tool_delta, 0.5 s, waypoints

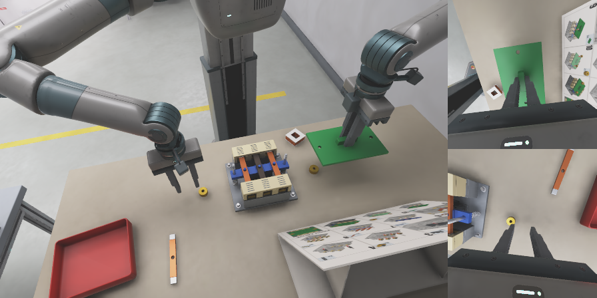R -166 613 368, 0 100 0, -95 0 -30, 44. L 296 541 449, 0 100 0, 17 0 -98, 15. Base. Camera 676, -7 78 63, 100 9 0

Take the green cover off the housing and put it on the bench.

R500500500500500500500 L588499595500501500491 B500500500
